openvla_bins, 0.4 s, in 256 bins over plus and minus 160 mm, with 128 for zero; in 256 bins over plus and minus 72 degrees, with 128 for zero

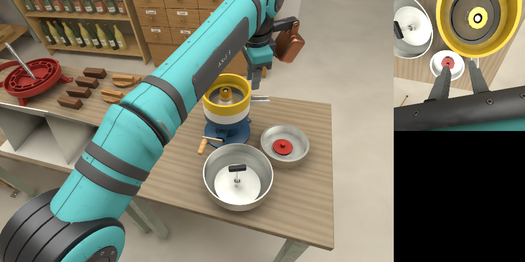R 155 -140 666, 12 62 78, -16 -76 63, 32. Camera 721, -12 -62 -78

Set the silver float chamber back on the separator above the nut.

172 162 135 125 110 107 74
